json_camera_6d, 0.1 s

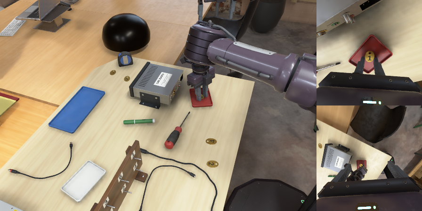R 223 -345 1047, 5 71 70, 99 -14 7, 110. L 183 -41 1124, 14 78 61, 78 -47 42, 26. Camera 785, -5 -71 -70
{"right": {"position": [0.223, -0.345, 1.047], "rotation": [-0.151, -0.689, 0.709, 0.987, -0.140, 0.074], "gripper": 0.110}, "left": {"position": [0.183, -0.041, 1.124], "rotation": [-0.611, -0.418, 0.672, 0.779, -0.466, 0.419], "gripper": 0.026}}

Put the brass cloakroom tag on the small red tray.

{"right": {"position": [0.223, -0.345, 1.046], "rotation": [-0.151, -0.688, 0.709, 0.987, -0.140, 0.074], "gripper": 0.110}, "left": {"position": [0.183, -0.041, 1.124], "rotation": [-0.612, -0.418, 0.672, 0.779, -0.467, 0.419], "gripper": 0.038}}
